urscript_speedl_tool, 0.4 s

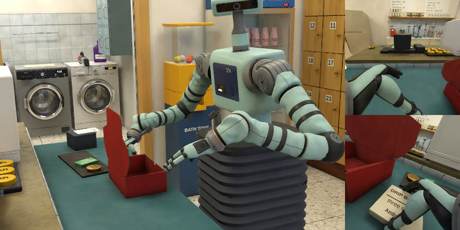R -200 574 1697, 15 88 -45, -90 -6 -43, 79, tips 13 -9 103, 17 82 104, 3 82 105. L 13 408 1207, -47 71 53, 75 0 67, 81, tips 13 10 103, 18 -89 104, 3 -90 105. Base. Camera 588, 0 21 98, 100 2 0

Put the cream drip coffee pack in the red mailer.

speedl(in_tool([0.045, 0.008, -0.086, 0.00, 0.00, 0.00]), a=5) # right
rq_move(52) # right
set_thumb([0.000, 0.000, 0.000]) # right
set_index([0.000, 0.000, 0.000]) # right
set_middle([0.000, 0.000, 0.000]) # right
speedl(in_tool([0.000, 0.000, 0.000, 0.00, 0.00, 0.00]), a=5) # left
rq_move(0) # left
set_thumb([0.000, 0.000, 0.000]) # left
set_index([0.000, 0.000, 0.000]) # left
set_middle([0.000, 0.000, 0.000]) # left
set_base([0.000, 0.000, 0.000])
